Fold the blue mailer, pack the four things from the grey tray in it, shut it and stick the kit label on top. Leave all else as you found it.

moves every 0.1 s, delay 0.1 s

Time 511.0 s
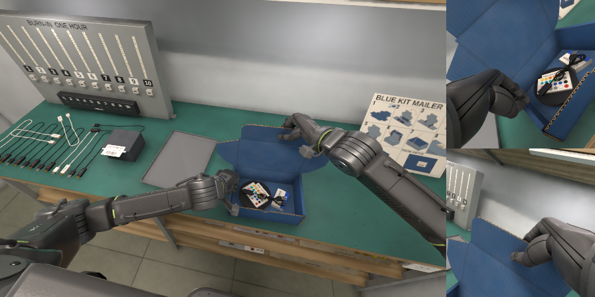C550 R539601347455581538498457590000t513531605i515542605m504541603r489539603l477540592e607593254 L505647329513599509454514412000t512459600i520459605m503460603r489458602l477456592e414609288 E512550

Rt505541472 L499502499t498503501
Li501499500
Lt498504500
hold
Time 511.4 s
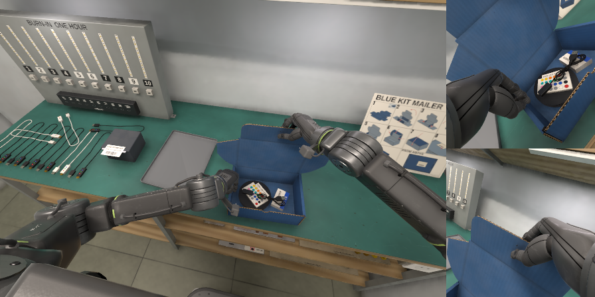C550 R539602347456581538499457590000t515532604i518543606m505541603r489538602l477539592e607593254 L505647328513599509454514412000t512459600i520460605m503461603r489458602l477456592e414609288 E512550

hold
R499499497505499499500
R499500496510499498500
R499500493516500497500 Lt497503501
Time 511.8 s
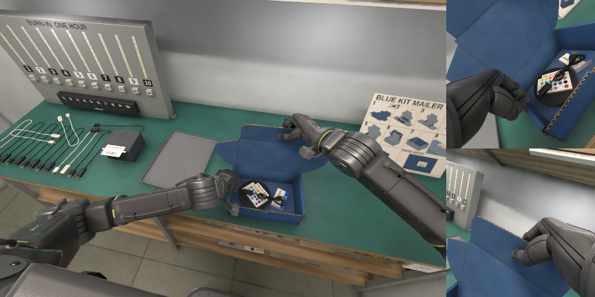C550 R538602347456581539498455589000t515532604i518543606m505541603r489538602l477539592e607593254 L505647328513599509454514412000t512461599i521459605m503461603r489458602l477456592e414609287 E512550

R499501492521500497500t503540473m499494496
R499502491524500497500
R498503491526500496500
R498504491526500496500
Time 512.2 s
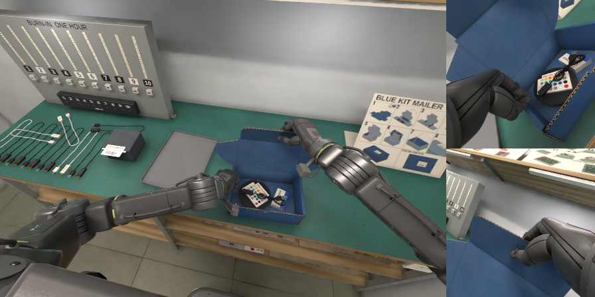C550 R538602345458572556496437578000t515532604i518543606m506540602r489538602l477539592e605600247 L505647328513599509454514412000t512461599i521458605m503461603r489458602l477456592e414609287 E512550

R498505490527500496500
R498507489527500496500
R498509488527500496500 Lt497502501
R498510488527501496500
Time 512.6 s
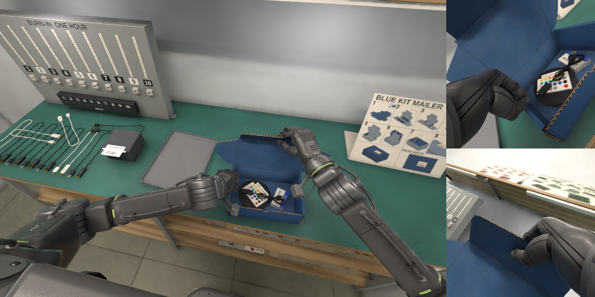C550 R538603343461555574492418557000t515532604i518542606m506540602r489538602l477539592e597611237 L505647329513599509454514412000t512461599i521458605m503461603r489458602l477456592e414609288 E512550

R498511488527501496500
R499514489527501496500 Li499501500
R499518490526500496500
R499523492526500497500 Lm500497502
